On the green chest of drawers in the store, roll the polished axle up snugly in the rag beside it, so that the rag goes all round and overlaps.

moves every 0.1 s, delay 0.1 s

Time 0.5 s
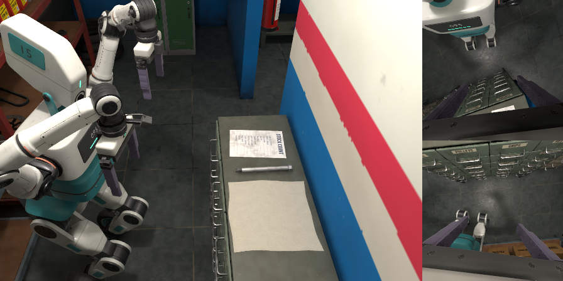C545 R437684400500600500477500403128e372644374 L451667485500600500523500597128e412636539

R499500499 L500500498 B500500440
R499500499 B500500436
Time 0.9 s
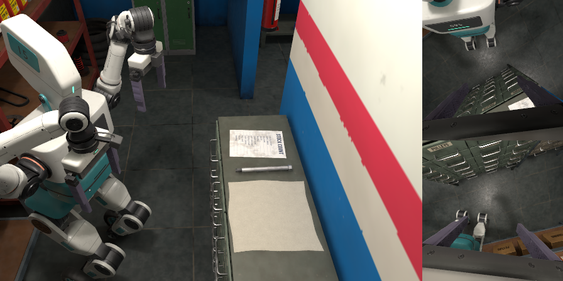C545 R421684386500600500459500409128e352644373 L451667467500600500540500592128e423636527

L500500501 B500500462
R501500501 B500500479
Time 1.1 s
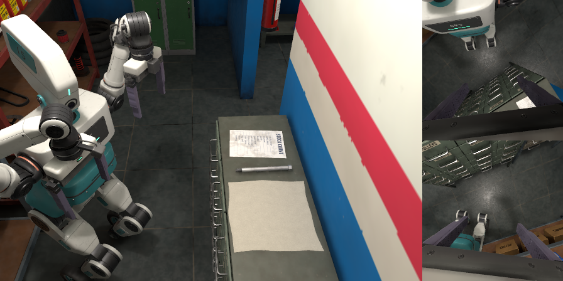C545 R415684382500600500454500411128e346644373 L450667461500600500546500589128e426636523

B503500489
R502500501 L501500502 B512500483
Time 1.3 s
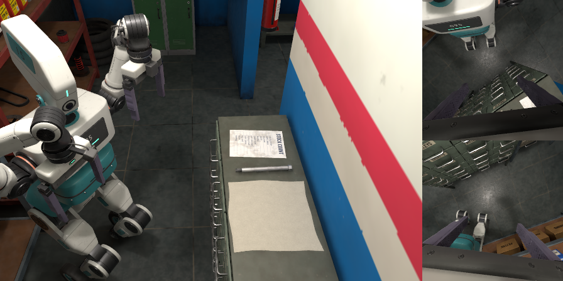C545 R414684382500600500452500412128e344644373 L450667460500600500548500588128e427636522

R501500500 L501500500 B523499465
R501501498 B533498449
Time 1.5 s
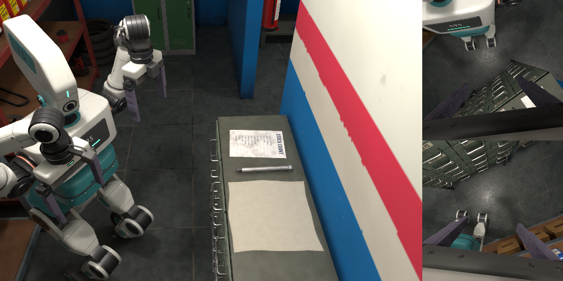C545 R413683377500600500448500414128e344644372 L453667454500600499552500586128e433636517

B539498441
B539498440
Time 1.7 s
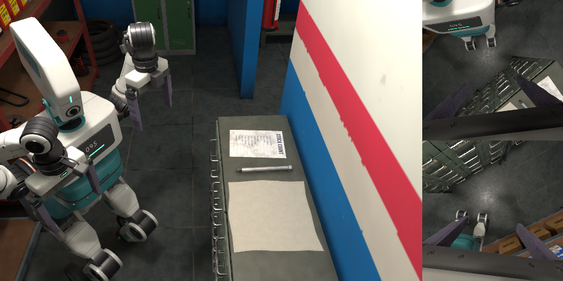C545 R411684368500600500441500419128e341644369 L458667441500600500559500581128e444636505

R500500500 L500500500 B534499447
B525499461
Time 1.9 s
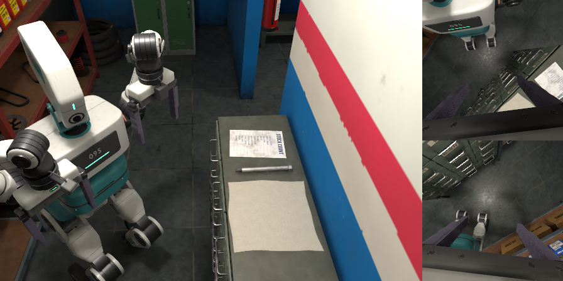C545 R410684361500600500435500424128e340644368 L461667431500600500564500577128e449636499

B513499479
R500499502 B506500500
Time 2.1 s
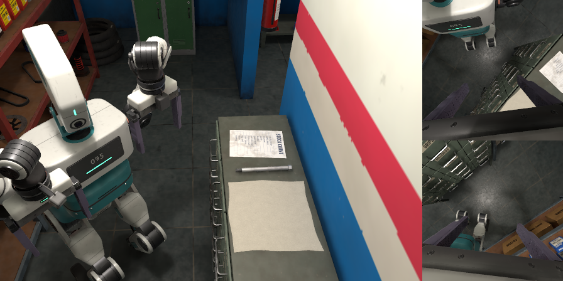C545 R408684356500600500432500427128e339644366 L462667423500600500568500573128e455636490

L499499503 B510500520
B522501538
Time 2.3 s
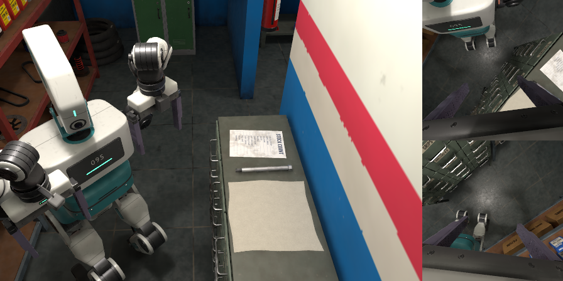C545 R411683356500600500433500426128e342644364 L464667424500600500567500574128e457636489

L504502499 B534501551
R504502498 B540502560
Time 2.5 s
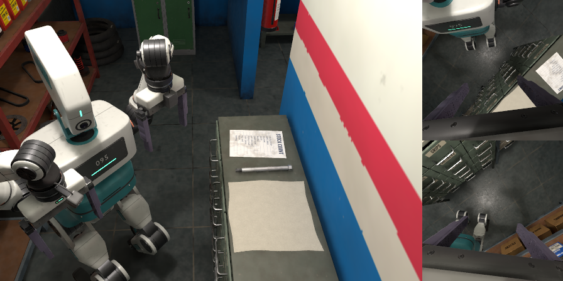C545 R424683354500600500439500421128e354644357 L472667426500600500561500579128e460636491

B542502563
B539503560
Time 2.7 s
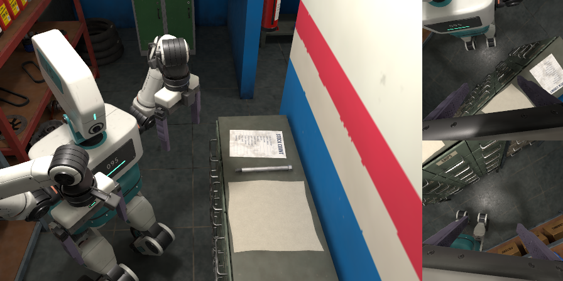C545 R442684353500600500447500415128e372644349 L483667429500600500553500585128e464636493

R499499501 B533502550
B523501535
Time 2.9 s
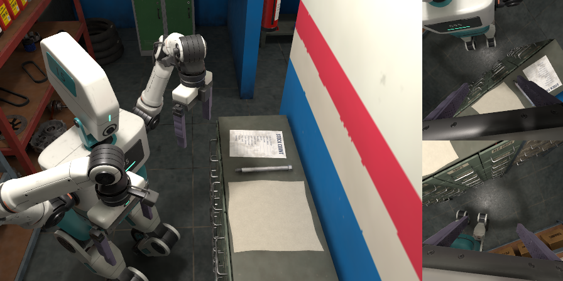C545 R457684354499600500454500411128e387644345 L491667433500600500546500589128e467636495

B511500518
hold
